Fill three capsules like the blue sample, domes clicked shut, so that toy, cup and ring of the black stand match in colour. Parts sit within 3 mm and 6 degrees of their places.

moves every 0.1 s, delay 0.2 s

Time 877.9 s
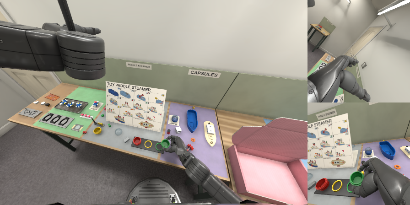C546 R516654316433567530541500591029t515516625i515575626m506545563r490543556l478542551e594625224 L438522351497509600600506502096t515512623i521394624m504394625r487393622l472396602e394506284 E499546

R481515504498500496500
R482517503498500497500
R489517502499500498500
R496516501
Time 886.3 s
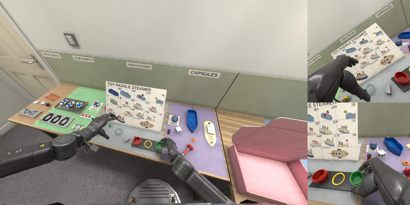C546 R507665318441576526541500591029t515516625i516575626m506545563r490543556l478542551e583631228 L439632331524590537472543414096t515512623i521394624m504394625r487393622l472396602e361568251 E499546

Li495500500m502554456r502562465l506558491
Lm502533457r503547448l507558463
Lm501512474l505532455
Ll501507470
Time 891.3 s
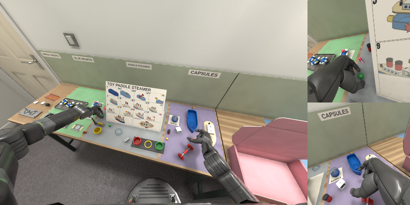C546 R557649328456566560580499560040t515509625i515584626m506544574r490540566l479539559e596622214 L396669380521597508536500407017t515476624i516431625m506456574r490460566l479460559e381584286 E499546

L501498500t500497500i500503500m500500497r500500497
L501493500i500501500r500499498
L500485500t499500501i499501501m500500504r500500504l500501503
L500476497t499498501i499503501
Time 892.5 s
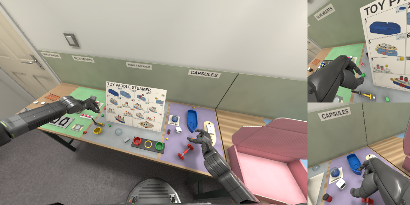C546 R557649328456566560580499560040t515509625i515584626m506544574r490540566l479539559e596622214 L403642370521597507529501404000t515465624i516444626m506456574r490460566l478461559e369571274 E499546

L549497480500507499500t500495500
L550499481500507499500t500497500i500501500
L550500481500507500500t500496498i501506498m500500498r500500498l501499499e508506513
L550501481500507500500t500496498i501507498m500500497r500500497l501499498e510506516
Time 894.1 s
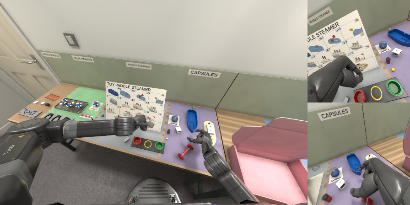C546 R557649327456566560580499560040t515509625i515584626m506544574r490540566l479539559e595621214 L488641332522597498489500401000t515461624i517449625m506456569r490459561l479460555e395588298 E499546

L521508481500501500500
L513505487
L507503493t500496498i500503499
L502502497
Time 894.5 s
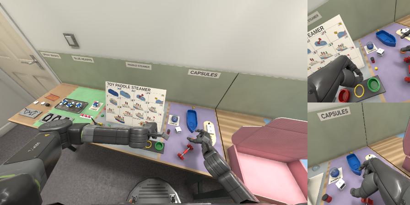C546 R557649328456566560580499560040t515509625i515584626m506544574r490540566l479539559e595622214 L500645324522598497485500401000t515461624i517450625m506456569r490459561l479460555e407596302 E499546

hold
hold
Lt501496499i501502499
hold
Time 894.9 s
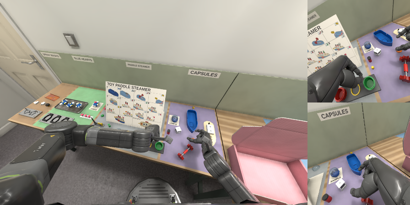C546 R557649328456566560580499560040t515509625i515584626m506544574r490540566l479539559e595622214 L504646321522598497485500401000t515461624i517450625m506456569r490459561l479460555e410598302 E499546

hold
hold
L498499501t500496499i500499500r500500501
hold
Lt500496498m500500501
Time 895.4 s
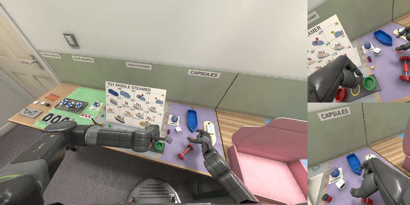C546 R557649328456566560580499560040t515509625i515584626m506544574r490540566l479539559e595622214 L503646321522598497485500401000t515462624i518451625m506456569r490459561l479460555e409598302 E499546

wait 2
L489499505500498500500t500496499l500500501
L478499510500496500500t500503500i499491502m500500502r500500502l500500502
L467499514500494500500t500512500i498481502m500500504r500501503e473489491
L459498516500493500500t500515500i498475502m500500504r500501503l500500502e468486488
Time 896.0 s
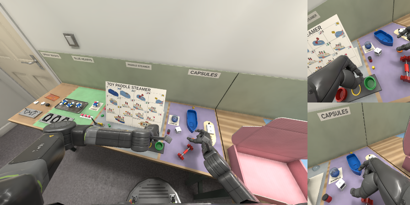C546 R557649328456566560580499560040t515509625i515584626m506544574r490540566l479539559e595622214 L501646322522598497486500401000t515463624i518451625m506456569r490459562l479460556e408597301 E499546

L453498519500492500500i498483499m500500503r500500502l500500502e464485484
L451498520500492500500i499493499r500500502e465485480
L450497519500492500500t500501500i499499499e466483478
L450497518500493500500l501500501e468482477
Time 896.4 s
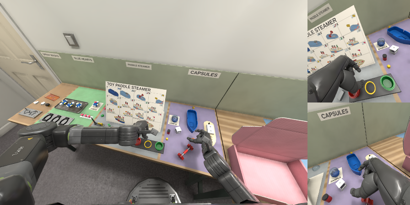C546 R557649327456566560580499560040t515509625i515584626m506544574r490540566l479539559e595621214 L485645329522598499496500400018t515476624i516429627m506456574r490460565l478460558e394591296 E499546

L449497518500493500500e470481476
L450497517500494500500t500499500e473482475
L449497517500494500500e476482475
L449498517500494500500e479482476
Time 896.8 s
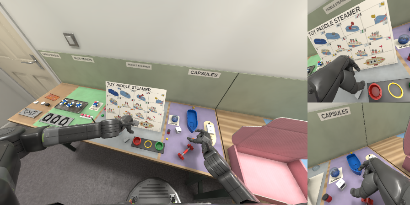C546 R557649328456566560580499560040t515509625i515584626m506544574r490540566l479539559e595621214 L463644337522597502508500400020t515477624i515429626m506456574r490460566l479461559e380584286 E499546

L450498517500494500500
L450498517500495500500
L450499518500495500500
L451499520500495500500
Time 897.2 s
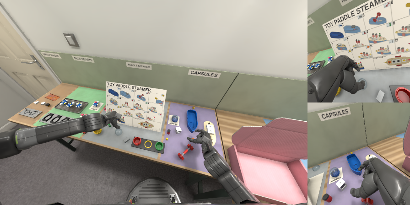C546 R557649328456566560580499560040t515509625i515584626m506544574r490540566l479539559e595622214 L441644345522597504517500401019t515477624i515429626m506456574r490460566l479461560e371576275 E499546

L452501523500494500500
L454504525500494500500t500499500
L457508529500495501500e502497507
L461510533500496501500
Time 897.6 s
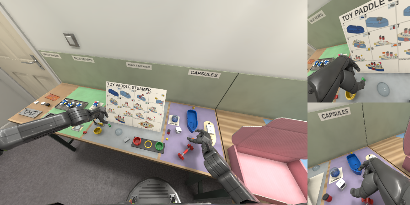C546 R557649328456566560580499560040t515509625i515584626m506544574r490540566l479539559e595622214 L419644354522597506524500403019t515477624i515429626m506456574r490460566l479461560e367572269 E499546

L466512535500496500500
L471514534500496500500
L478513529
L483510523500498501500
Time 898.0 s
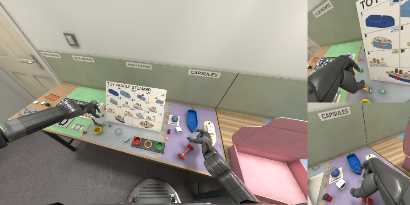C546 R557649328456566560580499560040t515509625i515584626m506544574r490540566l479539559e596622214 L401648368522597507531499405018t515476624i515429626m506456574r490460566l479461560e369572274 E499546

L490506515
L495503508
L497501503
hold
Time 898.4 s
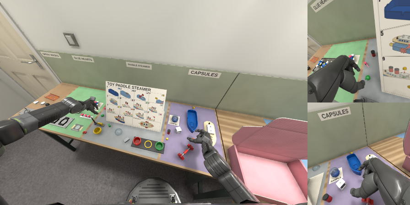C546 R557649327456566560580499560040t515509625i515584626m506544574r490540566l479539559e596621214 L393653378522597507534499406018t515476624i515429626m506456574r490460566l479461560e374575281 E499546

L501499500
hold
L501499500500499500500
hold
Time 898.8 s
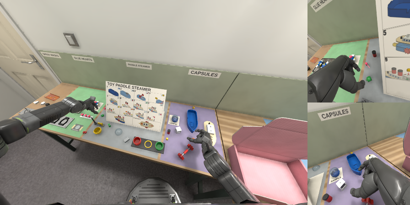C546 R557649328456566560580499560040t515509625i515584626m506544574r490540566l479539559e596621214 L392653379521597507534500406018t515476624i515429626m506456574r490460566l479461560e375575282 E499546

L502504501
L505512501
L507520502
L508525503501500500500
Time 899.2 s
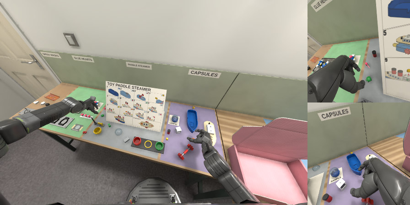C546 R557649328456566560580499560040t515509625i515584626m506544574r490540566l479539559e596622214 L393654379521597507535500406018t515476624i515429626m506456574r490460566l479461560e375576282 E499546

L507524503
L505520502
L503514501
L502508500
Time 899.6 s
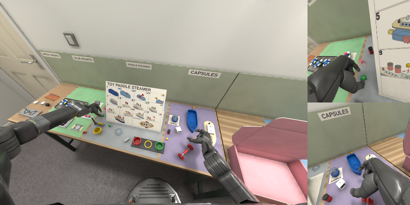C546 R557649327456566560580499560040t515509625i515584626m506544574r490540566l479539559e596621214 L395664380521597508535500406018t515476624i515429626m506456574r490460566l479461560e379582285 E499546

L500504500e502500503
hold
Li500501500
Lt500497500i500504499m500500498r500500498l500500499
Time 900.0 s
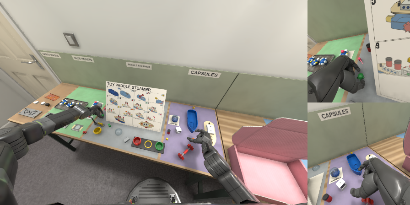C546 R557649327456566560580499560040t515509625i515584626m506544574r490540566l479539559e596622214 L396668380521597508535500406018t515476624i515429626m506456574r490460566l479461560e381584286 E499546

Lm500500497r500500497l500500497
Li500504499m500500497
L500499500t500501500i500498500m500500502r500500501l500500501
Li500497501m500500502l500500502
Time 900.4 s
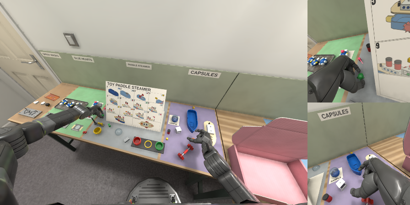C546 R557649328456566560580499560040t515509625i515584626m506544574r490540566l479539559e595621214 L396668381521597508535500406016t515475624i515433625m506456572r490460564l479460558e381583287 E499546

Li500498501m500500502
L501498500r500500501
hold
hold
hold
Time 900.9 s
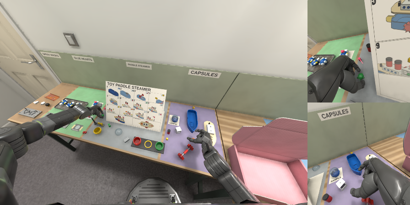C546 R557649327456566560580499560040t515509625i515584626m506544574r490540566l479539559e596621214 L396668380521597508535500406017t515476624i515430626m506456574r490460566l479460559e381583286 E499546

hold
L501499500
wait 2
L501499500
hold
Lt500498500i500504499
Lt500496500i500506499
Lt500496500i500505500
Lt500496500i500503500
Lt500497500i500503500
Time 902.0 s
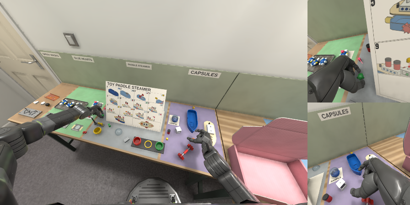C546 R557649327456566560580499560040t515509625i515584626m506544574r490540566l479539559e596621214 L396668380521597508535500406014t515474624i515434625m506456574r490460566l479460559e380583286 E499546

Lt500497500i500504500
Lt500497500i500504500
Lt500496500i500504500
Lt500499500i500502500
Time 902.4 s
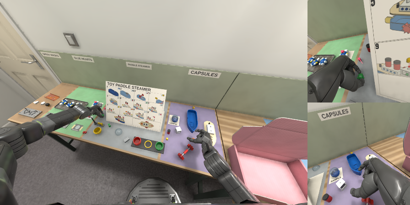C546 R557649327456566560580499560040t515509625i515584626m506544574r490540566l479539559e596621214 L396668380521597508535500406008t515470624i516438625m506456574r490460566l479460559e381583286 E499546

Lt500497499i500504499m500500498r500500498l500500499
Lm500500497r500500497l500500498
Lt500494499i501506499m500500497l500500497
Li501505499m500500497r500500497
Lm500500497r500499498l501500498
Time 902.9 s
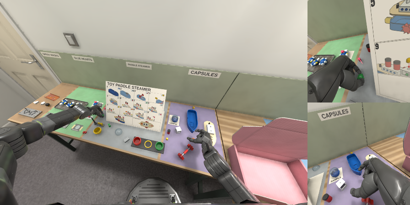C546 R557649327456566560580499560040t515509625i515584626m506544574r490540566l479539559e596621214 L396668380521597508535500406006t515469624i516440626m506456572r490460564l478460558e380583286 E499546

hold
L501499500r500499499
L501493500
L501485499
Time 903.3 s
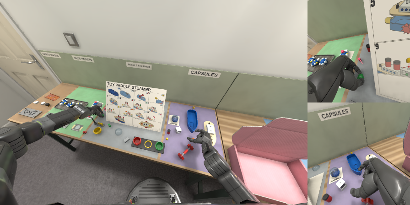C546 R557649328456566560580499560040t515509625i515584626m506544574r490540566l479539559e596621214 L396668380521597508535500406006t515469625i516440626m506456569r490459562l479460555e380583286 E499546

L501475495
L504469489500501500500
L508462479500502500500
L514459472500503500500
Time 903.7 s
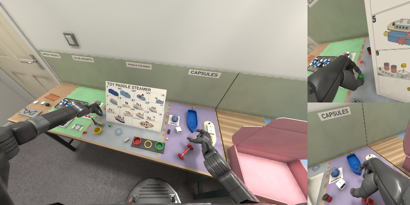C546 R557649327456566560580499560040t515509625i515584626m506544574r490540566l479539559e596621214 L397660379521597508535501406006t515469625i516440626m506456569r490459561l479460555e378580284 E499546

L527467471499504500500
L540477473499504500500e492489489
L548487477500505500500e497495496
L552493479500505500500e502502503
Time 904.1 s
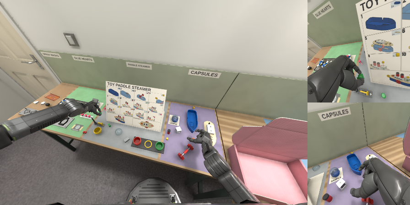C546 R557649328456566560580499560040t515509625i515584626m506544574r490540566l479539559e596622214 L406645367521597507530501405006t515469625i516440626m506456569r490459561l479460555e370573274 E499546

L553498481499505499500e506507509
L554500482499506499500e509509513
L553502483499505500500t501495499e511510516
L552502484500505500500
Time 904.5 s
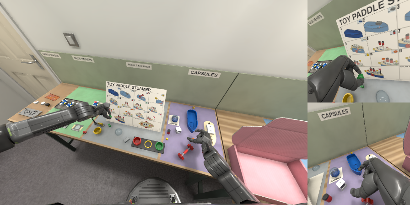C546 R557649328456566560580499560040t515509625i515584626m506544574r490540566l479539559e595621214 L428643358522597506523501403006t515469625i516440626m506456569r490459561l479460555e370573275 E499546

L554503483500506500500
L553502482499506500500
L552502482499505500500
L552502481500506500500e525515522
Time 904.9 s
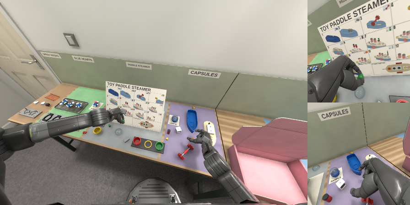C546 R557649328456566560580499560040t515509625i515584626m506544574r490540566l479539559e595622214 L451644350522597504515500401006t515469625i516440626m506456569r490459561l479460555e376579283 E499546

L551502480500507500500e526514522
L551501478500507500500e529515521
L549501476500507500500e530516519
L548500473500508499500e531514517
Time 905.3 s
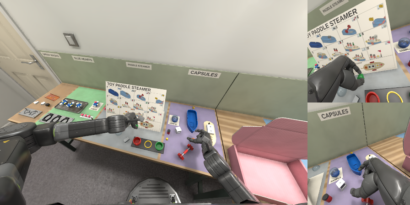C546 R557649328456566560580499560040t515509625i515584626m506544574r490540566l479539559e595622214 L471645342522597502507500400006t515469625i516440626m506456569r490459561l479460555e387586292 E499546

L544501472500509500500
L539499473500509500500
L533499476500507500500
L525499482500506500500
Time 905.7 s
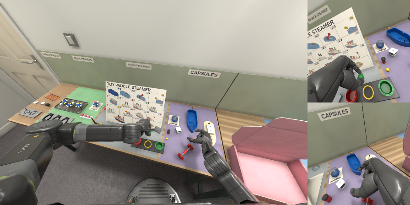C546 R557649328456566560580499560040t515509625i515584626m506544574r490540566l479539559e595622214 L493645328522597499493500400006t515469625i516440626m506456569r490459561l479460555e400592299 E499546

L516500489e514503506
L509500494499502499500
L503499497
L500499499
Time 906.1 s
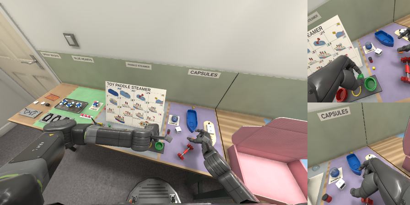C546 R557649328456566560580499560040t515509625i515584626m506544574r490540566l479539559e595622214 L503645322522598498486501401006t515469625i516440626m506456569r490459561l479460555e409596303 E499546

Lt502495499
hold
hold
hold
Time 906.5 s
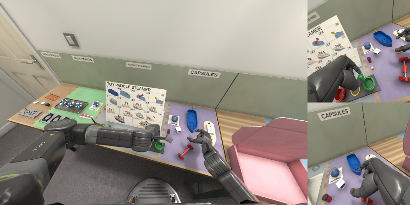C546 R557649328456566560580499560040t515509625i515584626m506544574r490540566l479539559e595621214 L504645321523597497485500401006t515469625i516440626m506456569r490459561l479460555e410596303 E499546

L499500501
L498500501
hold
hold
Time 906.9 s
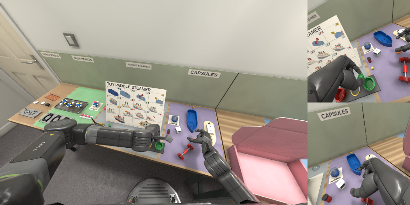C546 R557649328456566560580499560040t515509625i515584626m506544574r490540566l479539559e595621214 L504645321523597497485500401006t516469625i516440626m506456569r490459561l479460555e410596303 E499546

hold
L501509498
L502518496
L503522494
L503522494501500500500
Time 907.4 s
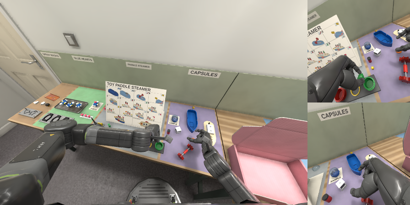C546 R557649328456566560580499560040t515509625i515584626m506544574r490540566l479539559e595621214 L504647320523597497485500401006t516469625i516440626m506456569r490459561l479460555e410597302 E499546

L502521496t499495498e505508496
L501517498
L500510500500500500500
L499506500
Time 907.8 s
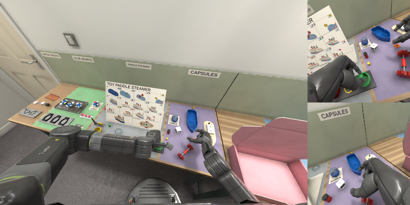C546 R557649328456566560580499560040t515509625i515584626m506544574r490540566l479539559e595621214 L505656318523597497485500401006t516469625i516440626m506456569r490459561l479460555e412602300 E499546

hold
hold
hold
Lt500497499i500502499
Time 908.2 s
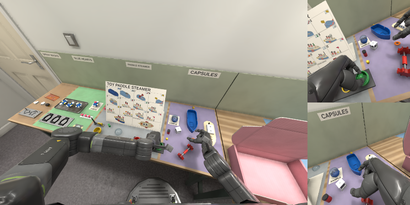C546 R557649328456566560580499560040t515509625i515584626m506544574r490540566l479539559e595622214 L505660318522597497485500401006t515469624i516440626m506456569r490459561l479460555e412603299 E499546

Lt500500501i500501500
Lt500501500i500499500
Lt500502500i500498500
Li500497500
Lt500503500
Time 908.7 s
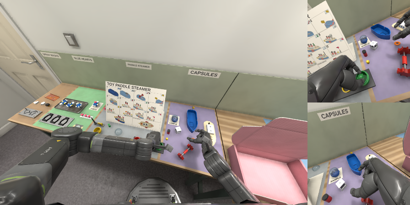C546 R557649328456566560580499560040t515509625i515584626m506544574r490540566l479539559e595622214 L505660318522597497485500401007t515470625i516439626m506456568r490459561l479460555e412603299 E499546

Lt500501500i499496500m500500502r500500502l500500502
hold
Lt500499500i499498499m500500502l500500503
Lm500500502r500500502
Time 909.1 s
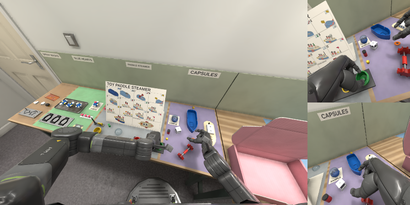C546 R557649328456566560580499560040t515509625i515584626m506544574r490540566l479539559e595622214 L505660318522597497485500401011t515472624i516436626m506456569r490459561l479460556e412603299 E499546

Lm500500502l500500502
Lm500500502r499500502
L500498500m500500502
L500496500i500501500r500501501
L499492501
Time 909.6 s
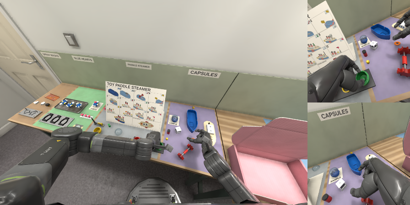C546 R557649328456566560580499560040t515509625i515584626m506544574r490540566l479539559e595622214 L505660318522597497485500401011t515471624i515434625m507456572r490459565l479460559e412603299 E499546

L498486501
L497480503
L496476505
L494476506e495485508
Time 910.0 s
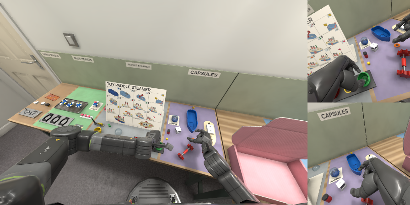C546 R557649328456566560580499560040t515509625i515584626m506544574r490540566l479539559e595622214 L505656318522597497485501401011t515471624i515435625m507456574r490460566l479460559e411602299 E499546

L495480504
L496486503
hold
hold
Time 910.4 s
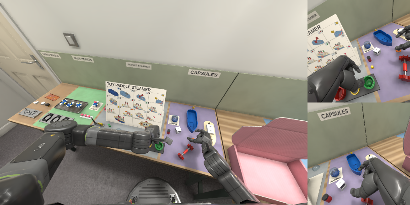C546 R557649328456566560580499560040t515509625i515584626m506544574r490540566l479539559e595621214 L503646320522597497485501401011t515471624i515435625m507456574r490460566l479460559e410597302 E499546

hold
L498502500499499497500t500506500i500494500
L496504500499498494500t500512500i500488500
L493507500499497491500t500516500i500484500
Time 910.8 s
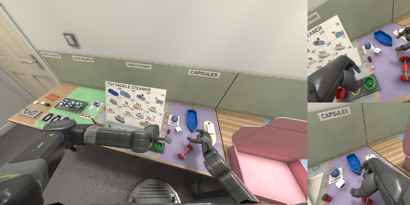C546 R557649328456566560580499560040t515509625i515584626m506544574r490540566l479539559e595621214 L503645320522597497485501401011t515471624i515435625m507456574r490460566l479460559e409596302 E499546

L492508499499496488500t500514500i500486500
L493508499499496489500
L495507500499497492500
L497505501499498495500
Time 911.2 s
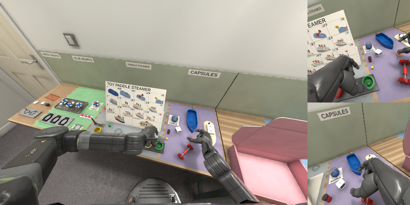C546 R557649328456566560580499560040t515509625i515584626m506544574r490540566l479539559e595621214 L501648320535594497490500401034t515487625i515419625m507456574r490460566l479460559e402599297 E499546

L498503501500499497500
L499501500500500498500
L499500500
hold
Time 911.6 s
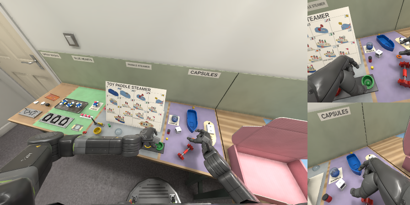C546 R557649328456566560580499560040t515509625i515584626m506544574r490540566l479539559e595621214 L500650320543590497493500400040t515491624i515416625m507456574r490460566l479460559e399601292 E499546

hold
L504507499
L508514497
L510519495500499500500e512511498
L510522494e512512497
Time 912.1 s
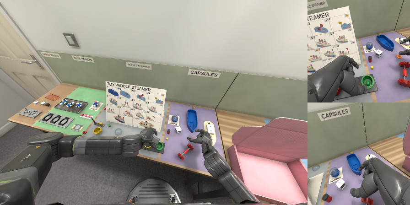C546 R557649328456566560580499560040t515509625i515584626m506544574r490540566l479539559e595621214 L501651320544590497493500400040t515491624i515416625m507456574r490460566l479460559e399602292 E499546

L507521496e509511496
L503518499
L500511500
L499507500
